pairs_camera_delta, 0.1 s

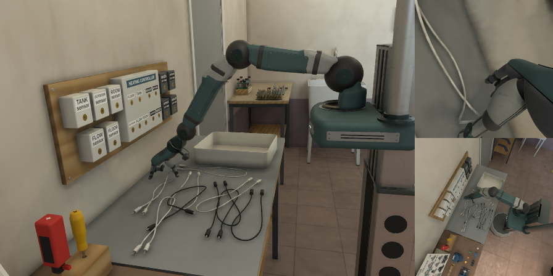R -186 159 1385, 4 82 57, -100 7 -4, 69, tips 15 -11 123, 15 101 125, 6 44 74. Base. Camera 566, -5 -96 -28

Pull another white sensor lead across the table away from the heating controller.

position x=+0 y=-5 z=-1 grip=-1 thumb thumb_x=+0 thumb_y=+2 thumb_z=+1 index index_x=+0 index_y=+1 index_z=+0 middle middle_x=+0 middle_y=+0 middle_z=-1 | base forward=+0 left=+0 turn_left=+0.0
